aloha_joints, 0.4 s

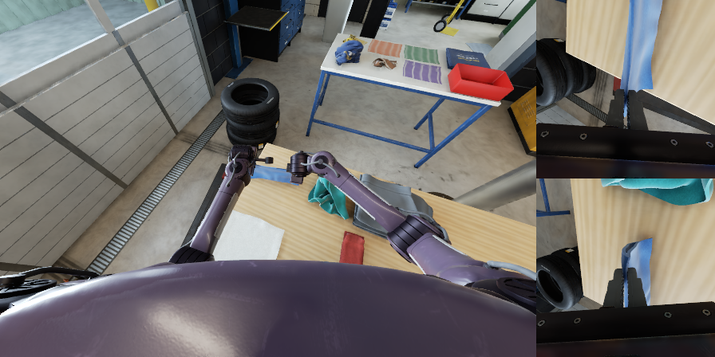R joints 30 26 -48 85 -41 -66 8, 570 -125 918, 46 -9 -88, -87 17 -47, 5. L joints 15 -7 -17 78 12 -66 83, 608 67 919, 45 -9 -89, -87 18 -46, 4. Torso joints 884. Base. Head 0 58. Camera 126 -1 1580, 53 0 -85, 0 -100 0
[0.254, -0.121, -0.296, 1.364, 0.218, -1.151, 1.454, 0.04, 0.529, 0.447, -0.838, 1.488, -0.714, -1.154, 0.133, 0.05, 0.884, 0.000, 0.000, 0.000, 0.001, 1.011]

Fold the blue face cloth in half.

[0.070, -0.095, -0.293, 1.489, 0.195, -0.944, 1.449, 0.00, 0.589, 0.583, -1.197, 1.615, -0.329, -1.150, 0.130, 0.06, 0.884, 0.000, 0.000, 0.000, 0.001, 1.011]
